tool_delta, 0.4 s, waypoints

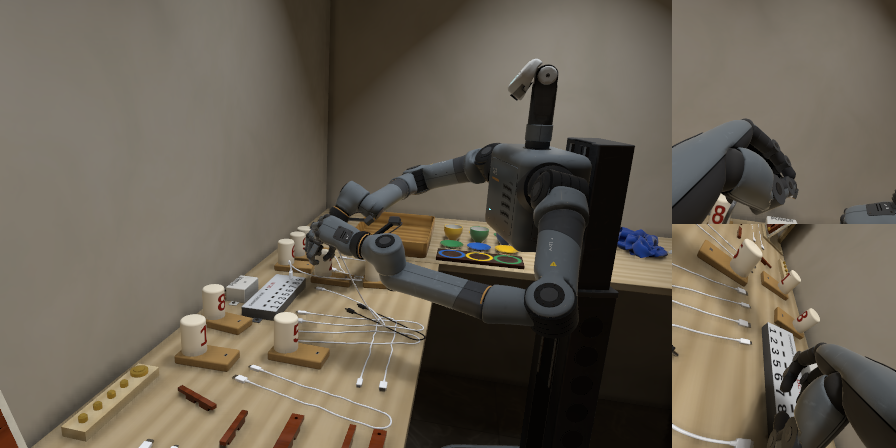R -35 503 1422, -13 98 15, -77 0 -64, 11, tips 18 27 108, 26 66 109, 6 43 74, -13 40 67. L -18 354 1233, -31 37 87, 84 54 8, 0, tips 19 -43 122, 24 -55 123, 6 -55 125, -14 -44 56. Base. Camera 607, 1 26 97, 100 -3 0

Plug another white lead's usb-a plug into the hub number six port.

R482499532490507455500t500500500i500500500m500500500r500500500 L500493492500500503500t501483493i500506498m500514493r500500500 B500500500
